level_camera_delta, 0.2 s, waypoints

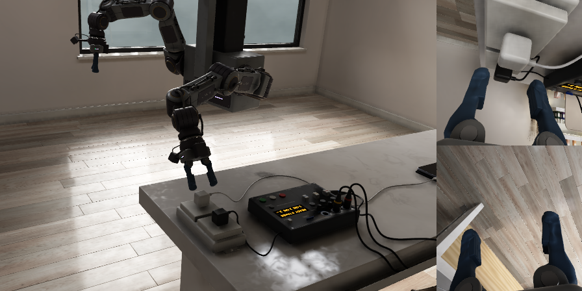R -452 408 1777, -6 99 -11, -28 9 96, 72. L -1 531 1080, 33 78 -53, 85 0 53, 46. Base. Camera 645, 3 37 93, 100 -7 0

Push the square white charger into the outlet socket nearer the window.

R500500500 L500500500500500500460
